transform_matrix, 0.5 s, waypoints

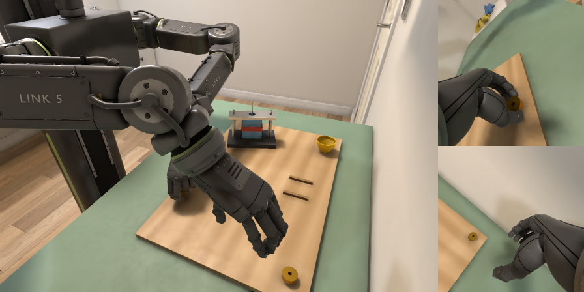R 656 -299 971, -1 1 -100, 100 0 -1, 58, tips 13 4 104, 18 74 105, 4 74 105, -10 75 102, -23 75 92. L 428 -145 808, 0 1 -100, -28 96 1, 24, tips 13 -22 104, 20 -58 105, 5 -58 105, -8 -34 56, -18 -33 50. Base. Camera 736 -518 1261, -38 73 -57, 90 44 -4
right matrix: -0.001 1.000 -0.006 0.656 1.000 0.001 0.010 -0.299 0.010 -0.006 -1.000 0.971; gripper: 0.058; thumb: 0.013 0.004 0.104; index: 0.018 0.074 0.105; middle: 0.004 0.074 0.105; ring: -0.010 0.075 0.102; little: -0.023 0.075 0.092
left matrix: -0.961 -0.276 -0.002 0.428 -0.276 0.961 0.006 -0.145 0.000 0.006 -1.000 0.808; gripper: 0.024; thumb: 0.013 -0.022 0.104; index: 0.020 -0.058 0.105; middle: 0.005 -0.058 0.105; ring: -0.008 -0.034 0.056; little: -0.018 -0.033 0.050
base: 0.000 0.000 0.000

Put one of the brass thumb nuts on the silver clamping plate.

right middle: 0.004 0.075 0.105; little: -0.023 0.077 0.092
left matrix: -0.942 -0.335 -0.003 0.436 -0.335 0.942 0.007 -0.131 0.001 0.008 -1.000 0.818; gripper: 0.003; thumb: 0.018 -0.059 0.086; index: 0.018 -0.036 0.098; middle: 0.004 -0.037 0.096; ring: -0.008 -0.034 0.051; little: -0.017 -0.033 0.047
